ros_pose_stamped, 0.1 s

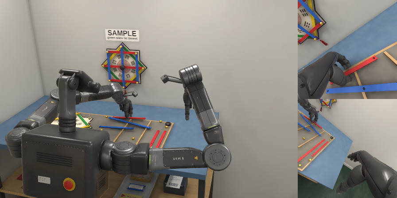R 365 -413 277, 0 0 -100, 100 0 0, 96, tips 15 -12 123, 21 106 124, 4 106 125, -13 107 122, -28 104 102. L 733 4 33, -2 -8 -100, -100 -4 2, 23, tips 15 -27 124, 24 -66 126, 6 -66 125, -10 -40 66, -22 -39 59. Base. Camera -836 -599 853, 88 27 -39, 28 -96 -3
right_pose: {position: {x: 0.3654, y: -0.4131, z: 0.2768}, orientation: {x: -0.707, y: -0.707, z: 0.000, w: 0.001}}
right_gripper: {position: 0.0960}
right_thumb: {thumb_x: 0.0150, thumb_y: -0.0120, thumb_z: 0.1231}
right_index: {index_x: 0.0211, index_y: 0.1056, index_z: 0.1242}
right_middle: {middle_x: 0.0040, middle_y: 0.1062, middle_z: 0.1253}
right_ring: {ring_x: -0.0125, ring_y: 0.1067, ring_z: 0.1216}
right_little: {little_x: -0.0281, little_y: 0.1044, little_z: 0.1022}
left_pose: {position: {x: 0.7333, y: 0.0037, z: 0.0326}, orientation: {x: 0.721, y: -0.692, z: 0.020, w: 0.035}}
left_gripper: {position: 0.0232}
left_thumb: {thumb_x: 0.0153, thumb_y: -0.0275, thumb_z: 0.1241}
left_index: {index_x: 0.0238, index_y: -0.0658, index_z: 0.1258}
left_middle: {middle_x: 0.0060, middle_y: -0.0656, middle_z: 0.1251}
left_ring: {ring_x: -0.0101, ring_y: -0.0403, ring_z: 0.0663}
left_little: {little_x: -0.0215, little_y: -0.0391, little_z: 0.0594}
base: {forward: 0.0000, left: 0.0000, turn_left: 0.000}

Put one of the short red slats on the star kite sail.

right_pose: {position: {x: 0.3654, y: -0.4132, z: 0.2767}, orientation: {x: -0.707, y: -0.707, z: 0.000, w: 0.001}}
left_pose: {position: {x: 0.7330, y: 0.0036, z: 0.0324}, orientation: {x: 0.721, y: -0.692, z: 0.020, w: 0.035}}
left_gripper: {position: 0.0169}
left_thumb: {thumb_x: 0.0153, thumb_y: -0.0325, thumb_z: 0.1241}
left_index: {index_x: 0.0238, index_y: -0.0588, index_z: 0.1248}
left_middle: {middle_x: 0.0060, middle_y: -0.0616, middle_z: 0.1251}
left_ring: {ring_x: -0.0102, ring_y: -0.0404, ring_z: 0.0658}
left_little: {little_x: -0.0210, little_y: -0.0393, little_z: 0.0591}
base: {forward: -0.0001, left: -0.0001, turn_left: 0.000}
